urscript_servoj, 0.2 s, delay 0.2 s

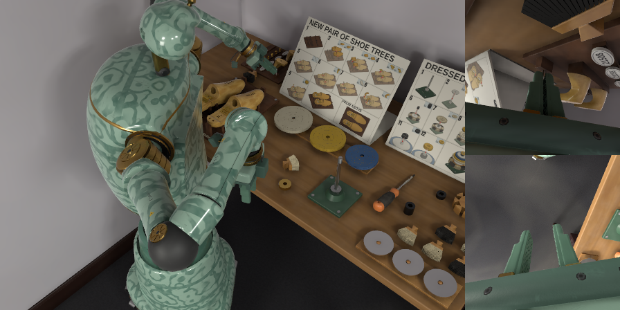R joints 127 64 -88 134 -106 126 -139, 325 -249 1118, 0 0 -100, 21 98 0, 30. L joints 86 120 -112 115 98 -15 -12, 326 573 895, 71 1 -70, 0 100 0, 2. Torso joints 304. Base. Camera 432 -978 1982, -13 70 -71, 99 13 -6
servoj([2.2093, 1.1123, -1.5368, 2.3357, -1.8519, 2.1920, -2.4246]) # right
rq_move(186) # right
servoj([1.5084, 2.0981, -1.9607, 1.9989, 1.7033, -0.2588, -0.2030]) # left
rq_move(250) # left
set_torso([0.304])
set_base([0.000, 0.000, 0.0000])

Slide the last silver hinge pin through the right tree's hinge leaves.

servoj([2.2109, 1.1110, -1.5361, 2.3345, -1.8512, 2.1937, -2.4250]) # right
servoj([1.4780, 2.2029, -1.7146, 2.0801, 1.8581, -0.4948, -0.1467]) # left
rq_move(255) # left
